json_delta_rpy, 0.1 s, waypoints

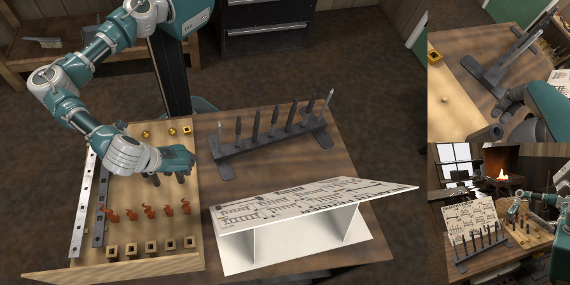R 451 -398 99, -1 0 -100, 30 95 0, 36, tips 15 22 125, 24 72 125, 6 72 125, -10 40 66, -21 39 60. Base. Camera 799 -569 823, -39 36 -85, 72 70 -4

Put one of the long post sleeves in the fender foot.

{"arm": {"position": {"x": 0.3, "y": 0.0, "z": -2.2}, "rotation": {"roll": 0.0, "pitch": -0.4, "yaw": 0.2}, "grip": 0.38, "thumb": {"thumb_x": -0.1, "thumb_y": -0.3, "thumb_z": -0.1}, "index": {"index_x": 0.0, "index_y": -1.0, "index_z": 0.4}, "middle": {"middle_x": 0.0, "middle_y": 0.3, "middle_z": -0.1}, "ring": {"ring_x": 0.0, "ring_y": 0.0, "ring_z": -0.3}, "little": {"little_x": 0.3, "little_y": 0.0, "little_z": -0.5}}, "base": {"forward": -0.6, "left": -0.4, "turn_left": -0.1}}
